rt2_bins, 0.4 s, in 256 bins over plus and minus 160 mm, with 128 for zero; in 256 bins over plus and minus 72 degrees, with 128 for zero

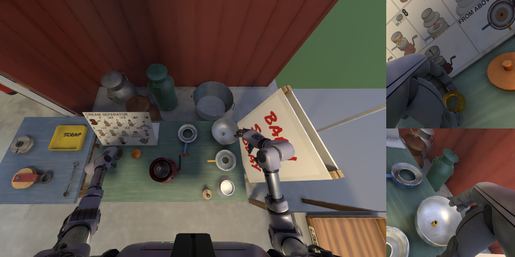R 401 -279 285, 0 0 -100, 87 50 0, 96, tips 15 -12 123, 26 105 124, 5 106 125, -16 106 122, -40 102 103. L 380 539 41, 0 1 -100, -100 -3 0, 32, tips 15 -23 124, 23 -70 125, 5 -71 125, -12 -42 57, -28 -39 52. Base. Head 0 69. Camera 216 0 987, 36 0 -93, 0 -100 0

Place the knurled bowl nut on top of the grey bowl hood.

0 128 128 128 128 128 128 0 128 128 128 128 128 128 128 128 128 128 128 128 128 128 128 120 88 182 128 128 148 208 128 128 128 128 128 128 128 128 128 128 128 128 128 128 128 128 128 128 128 128
